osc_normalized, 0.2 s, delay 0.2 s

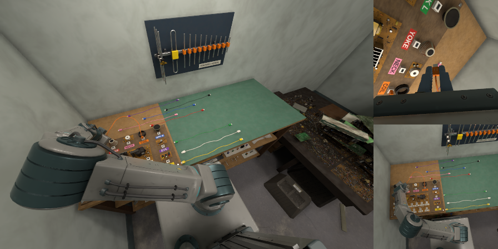R 526 416 144, 53 6 -85, 65 62 45, 13. Base. Camera -6 122 746, 58 -23 -78, -37 -93 0

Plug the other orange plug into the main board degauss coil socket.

[-0.201, -0.046, -0.005, -0.157, -0.029, 0.166, 1.00, 0.000, 0.000, 0.000]
